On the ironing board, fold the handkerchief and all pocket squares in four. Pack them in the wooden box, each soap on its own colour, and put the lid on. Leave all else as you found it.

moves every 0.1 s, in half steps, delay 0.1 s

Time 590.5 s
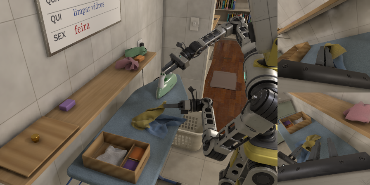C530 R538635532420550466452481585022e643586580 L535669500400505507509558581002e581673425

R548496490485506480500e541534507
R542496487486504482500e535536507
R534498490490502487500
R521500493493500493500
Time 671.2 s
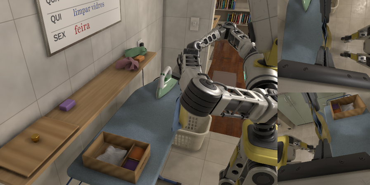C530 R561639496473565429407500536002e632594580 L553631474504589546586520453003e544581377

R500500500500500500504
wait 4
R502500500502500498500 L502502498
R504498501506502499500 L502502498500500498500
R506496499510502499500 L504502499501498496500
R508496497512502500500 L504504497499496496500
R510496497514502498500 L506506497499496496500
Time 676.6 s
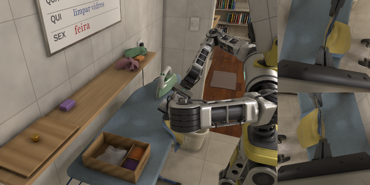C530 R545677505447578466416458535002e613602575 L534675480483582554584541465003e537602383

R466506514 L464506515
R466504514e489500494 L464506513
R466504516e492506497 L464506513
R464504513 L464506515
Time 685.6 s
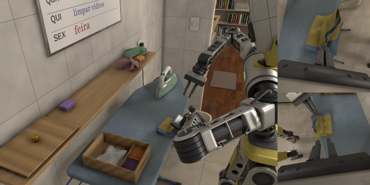C530 R566661512454578457413472541020e644602582 L546690473471575560577555468003e541623375

R507448537481522491500
R505450537481524493500
R505450539480526495500
R507450539480526495500
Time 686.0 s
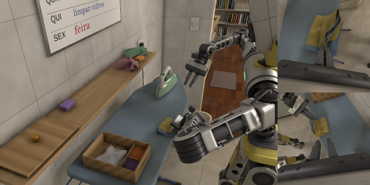C530 R567649520451574454421483558020e657604582 L546690473471575560577555468003e541623375

R507452539480526495500
R505456537482524496500
R504464533486520496500
R505474525490516499500
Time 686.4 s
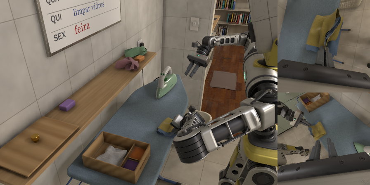C530 R569638528444569454433495574020e667608579 L546690473471575560577555468003e541623375

R502484514494510499500
R501494506
hold
hold
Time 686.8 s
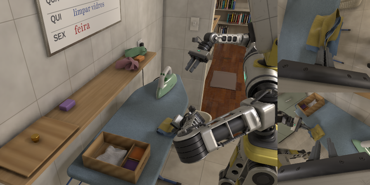C530 R570634532441567455439500579020e670609578 L546690473471575560577555468003e541623375

hold
hold
L500500500500500500519
hold
hold
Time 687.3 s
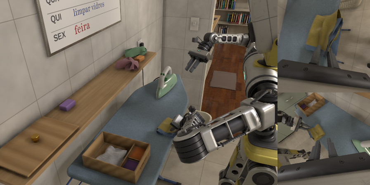C530 R570634532441567455439500579020e670609578 L546690473471575560577555468020e541623376

hold
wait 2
L500498500
L501492496
L503484490
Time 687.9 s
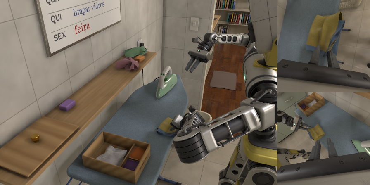C530 R570634532441567455439500579020e670609578 L546690473471575560577555468022e541623376

L506476483
L511472479
L513480479499502504500
L512488483499504508500
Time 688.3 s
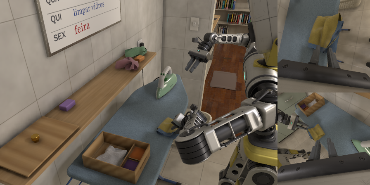C530 R570634532441567455439500579020e670609578 L547685469471575560577555468022e542620372

L514494488494510513500
L515498492491514519500e495496505
L513500494491516523500e495500509
L513500494493516525500e495502507
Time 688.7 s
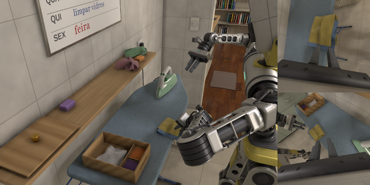C530 R570634532441567455439500579020e670609578 L550683466468574559568561461022e543619370

L513500492493518525500e499506506
L513500494493518525500e499508506
L513500494495516526500e499510506
L515502494497514524500
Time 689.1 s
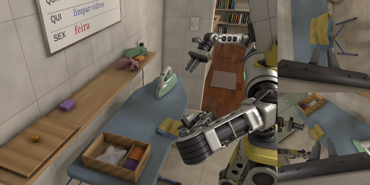C530 R570634532441567455439500579020e670609578 L553683465462570560550570449022e542620372

L515508492502508518500
L515514492508504515500
L515524494511502511500
L515530494511500508500e525546481
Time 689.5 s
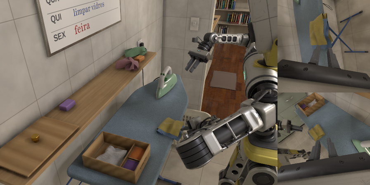C530 R570634532441567455439500579020e670610578 L556685463456563564535578447022e544625371

L513528496511498506500e525542479
L509520495508500503500e524530483
L504510499504500503500
R500500500
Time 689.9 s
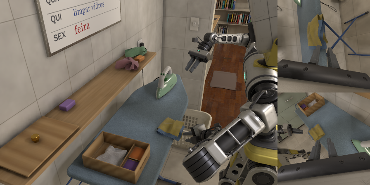C530 R570634532441567455439500579020e670609578 L559690462453556568531583453022e549634367

hold
hold
L500500500500500498538
hold
L500500500500500500500
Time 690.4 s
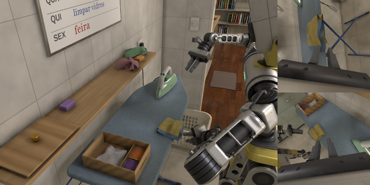C530 R570634532441567455439500579020e670609578 L559691462453556569531583454022e549635367

hold
hold
hold
hold
